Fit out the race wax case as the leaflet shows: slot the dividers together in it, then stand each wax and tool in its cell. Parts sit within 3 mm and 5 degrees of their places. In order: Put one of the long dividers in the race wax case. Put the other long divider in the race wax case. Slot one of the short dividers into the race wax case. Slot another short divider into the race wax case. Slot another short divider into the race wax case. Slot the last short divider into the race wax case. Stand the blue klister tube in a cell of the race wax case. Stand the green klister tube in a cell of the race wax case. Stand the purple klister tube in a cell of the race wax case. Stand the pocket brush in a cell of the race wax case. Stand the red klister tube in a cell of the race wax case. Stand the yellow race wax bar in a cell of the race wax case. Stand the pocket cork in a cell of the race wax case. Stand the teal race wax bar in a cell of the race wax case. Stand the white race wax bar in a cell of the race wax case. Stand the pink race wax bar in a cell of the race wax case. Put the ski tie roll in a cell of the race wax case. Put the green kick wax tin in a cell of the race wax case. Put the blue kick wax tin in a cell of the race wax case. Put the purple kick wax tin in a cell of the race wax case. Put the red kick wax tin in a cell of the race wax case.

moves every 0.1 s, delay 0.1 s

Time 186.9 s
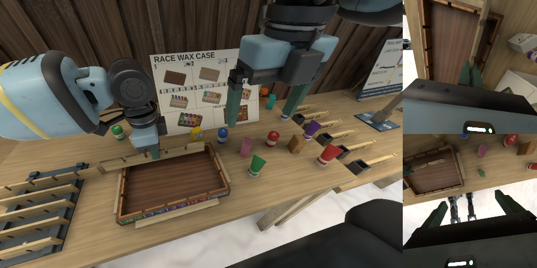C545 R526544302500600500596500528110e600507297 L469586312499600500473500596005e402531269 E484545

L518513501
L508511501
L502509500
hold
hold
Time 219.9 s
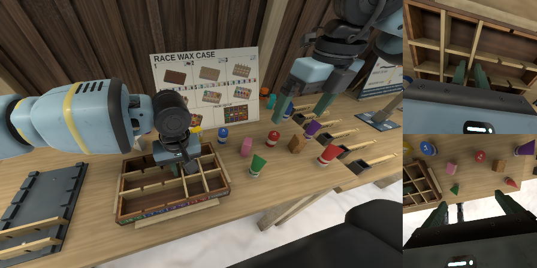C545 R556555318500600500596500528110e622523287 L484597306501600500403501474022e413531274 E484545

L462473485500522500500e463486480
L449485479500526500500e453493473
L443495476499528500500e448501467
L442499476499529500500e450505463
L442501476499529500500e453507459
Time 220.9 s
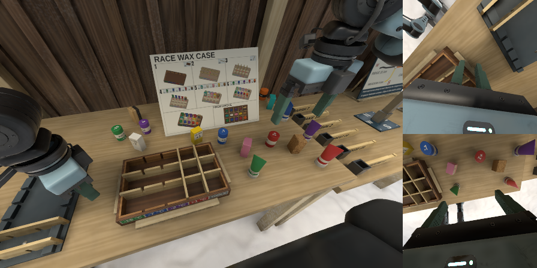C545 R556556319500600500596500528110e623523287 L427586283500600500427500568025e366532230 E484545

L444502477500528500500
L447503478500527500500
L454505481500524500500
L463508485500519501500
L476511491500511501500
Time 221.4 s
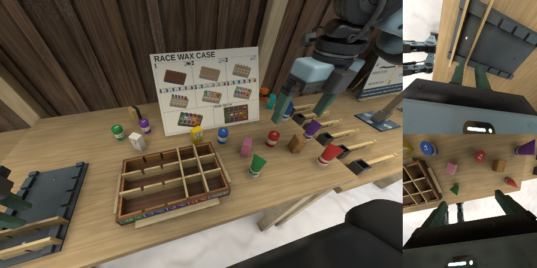C545 R556555319500600500596500528110e623523287 L401587272501600500463500593025e359537206 E484545

L487511495500505500500
L495507498
hold
hold
hold
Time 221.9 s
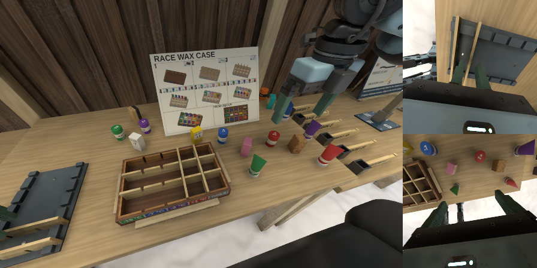C545 R556555318500600500596500528110e622523287 L394591269501600500474500597025e359539199 E484545

hold
L500508500
L499515500499500501500
L499518500
L500517500
L500513500
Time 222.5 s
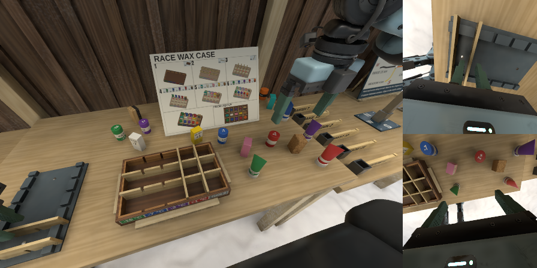C545 R556555318500600500596500528110e622523287 L394596269500600499474500597025e359540200 E484545

L500509500
hold
L500501500
hold
L500500500501500500475
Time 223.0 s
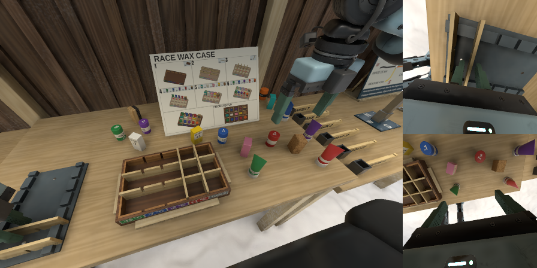C545 R556555318500600500596500528110e622523287 L394601269500600499474501597025e359542200 E484545

L500500500
L500500500500500500500
hold
hold
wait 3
L500492500
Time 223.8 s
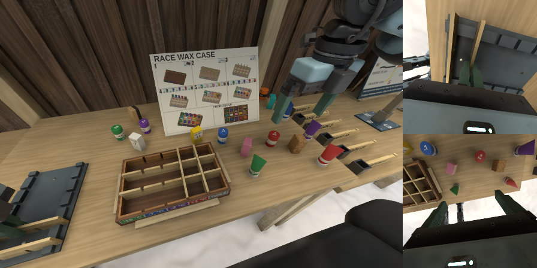C545 R556555318500600500596500528110e622523287 L394601269500600500474500597005e359542200 E484545

L502484501500501500500e500492503
L512478505500509500500
L525475510500517500500
L539480517499524500500
L548486522500529500500
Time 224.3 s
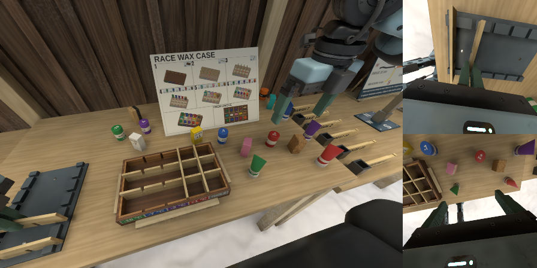C545 R556556319500600500596500528110e623523287 L401591272500600500491500600005e360537210 E484545

L553491523500532500500e515489553
L554493523500532500500e519489555
L554494523500531500500e524489554
L554495523500531499500
L553494523500531499500
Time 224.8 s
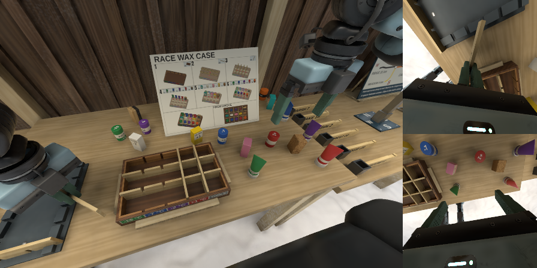C545 R556556319500600500596500528110e622523287 L428587283499600500543501590005e368532234 E484545

L553494524500531500500
L553495523500531500500e540494544
L553495523500531499500e541495539
L548497521501528499500e538499532
L540501518501523500500e535501526
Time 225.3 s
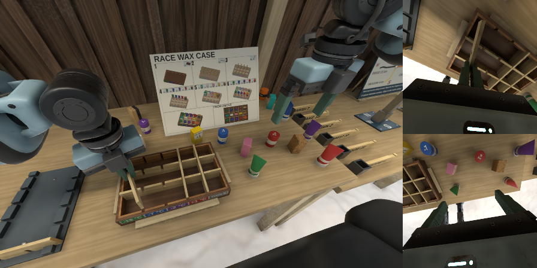C545 R556556319500600500596500528110e622523287 L460584297500600499589501546005e393530263 E484545

L528507513500515500500e525503517
L518511508500508499500
L508512503
L502509501501501500500
hold
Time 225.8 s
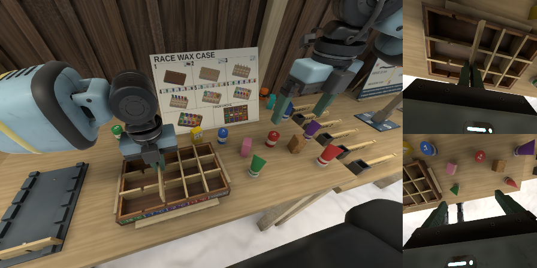C545 R556556319500600500596500528110e622523287 L471588302500600500596500527005e401532269 E484545

L500501500500500500500
hold
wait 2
L499504500
L500509501500500499500
L500511501
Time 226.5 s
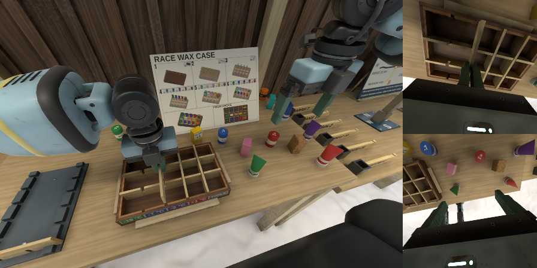C545 R556556319500600500596500528110e622523287 L471589302500600500596500526005e401533269 E484545

L500511500
L500509500
L500506500
L500503500
hold
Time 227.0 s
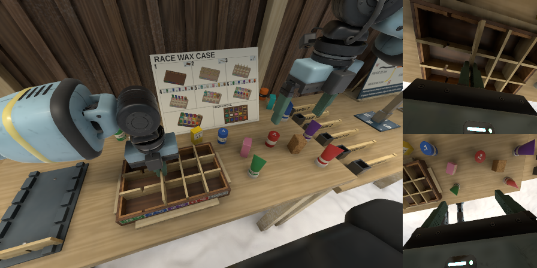C545 R556556319500600500596500528110e623523287 L471595303501600500596499526005e401536269 E484545

hold
hold
L500507500
L500514501
L500515501
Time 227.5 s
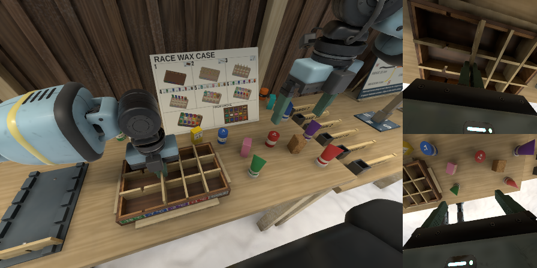C545 R556556319500600500596500528110e622523287 L471597303501600500596499526005e400537269 E484545

L500512500501500500500
L500509500
L500506501500500501517
hold
hold
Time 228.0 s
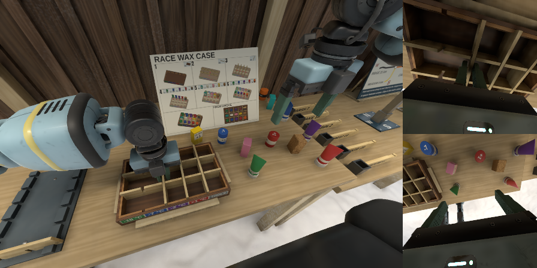C545 R556556319500600500596500528110e623523287 L471602303500600500597500526020e401540270 E484545

hold
hold
hold
hold
L500489500e499490499
L499478499500499499500
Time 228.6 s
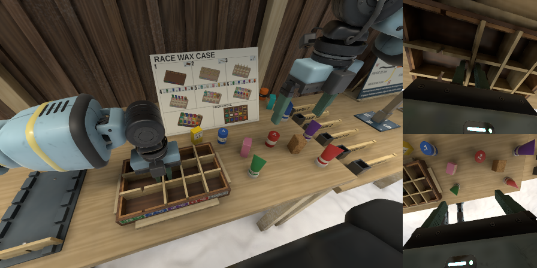C545 R556556319500600500596500528110e623523287 L471602303500600501596500526022e401539270 E484545

L493469495500493500500
L483467489500486500503
L470473482500479500500
L458484475500473500500e461490470
L452494472499471500500e459493463
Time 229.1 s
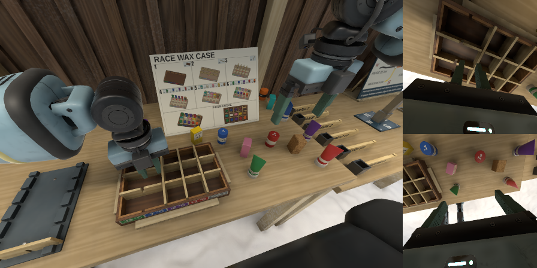C545 R556556319500600500596500528110e622523287 L464588298500600501589499545025e393532264 E484545

L451499471499471500500
L451501471499471500500
L451501470499471500500
L451501470500471500500
L451501471500471500500e472505444
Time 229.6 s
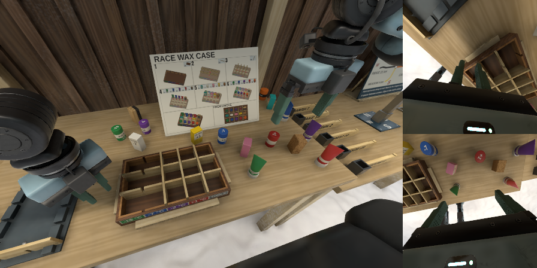C545 R556556319500600500596500528110e623523287 L434586281501600501548499588025e368533234 E484545

L451502471499471500500e477505442
L452502471499471500500e482507441
L454502473499472500500e486510442
L457504475499474500500e492509446
L463506479499478500500
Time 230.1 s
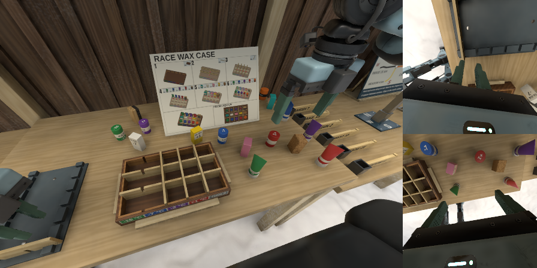C545 R556555319500600500596500528110e623523287 L408587265501600500495500600025e359537202 E484545

L471508483500483500500
L482510489500490501500
L491511495
L497507498
L499502500500500500500
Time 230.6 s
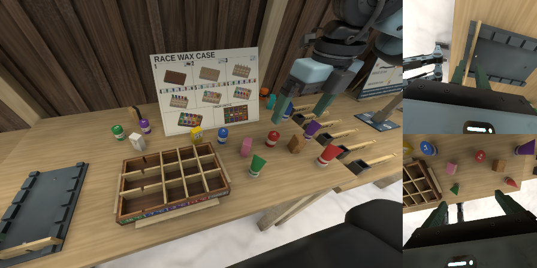C545 R556556319500600500596500528110e623523287 L397591259500600500474500596025e359540191 E484545

hold
L500500500
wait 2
L500507500
L499514500
L499517500
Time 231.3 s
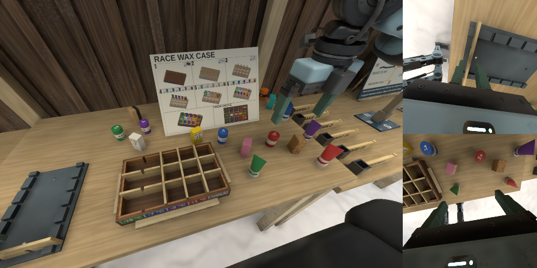C545 R556556319500600500596500528110e622523287 L397593259500600500474500596025e359540191 E484545

L500516500
L500513500
L500509500
hold
hold
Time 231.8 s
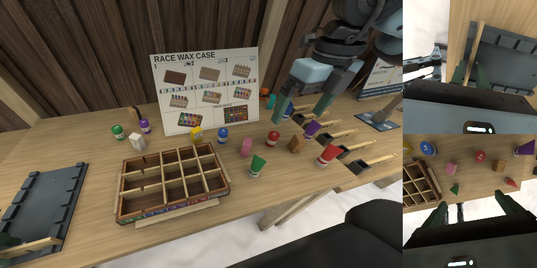C545 R556556319500600500596500528110e622523287 L397601259501600500474500596025e359542191 E484545

L500500500500500501475
hold
hold
hold
hold
